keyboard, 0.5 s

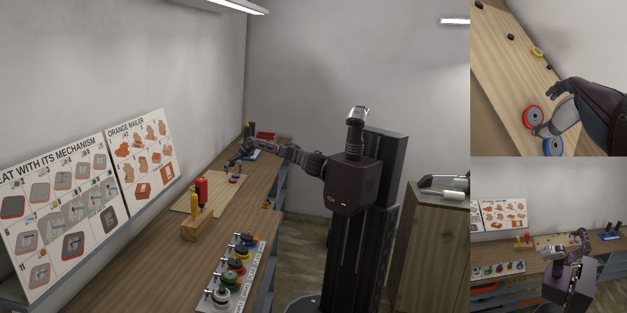R 22 742 1942, 0 100 0, -100 0 -9, 60, tips 12 3 105, 20 76 105, 5 75 105, -8 34 56, -18 33 50. Base. Camera 817, 1 32 95, 100 -4 0

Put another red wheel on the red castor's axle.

> f6 w4 x1
